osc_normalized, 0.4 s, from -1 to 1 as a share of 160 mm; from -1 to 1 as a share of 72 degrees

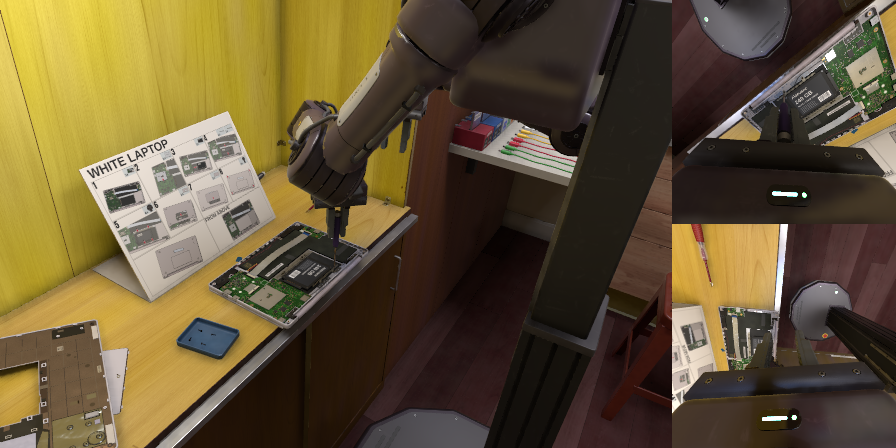R 322 -172 1047, 0 -1 -100, -99 -16 0, 32. L 369 -24 883, 0 0 -100, 70 71 0, 15. Base. Camera -99 800 1501, 42 -73 -54, -85 -52 5

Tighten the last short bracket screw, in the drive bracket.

[-0.002, 0.001, 0.001, 0.000, 0.000, 0.000, 0.42, -0.002, 0.001, -0.054, 0.000, 0.000, 0.000, 1.00, 0.000, 0.000, 0.000]
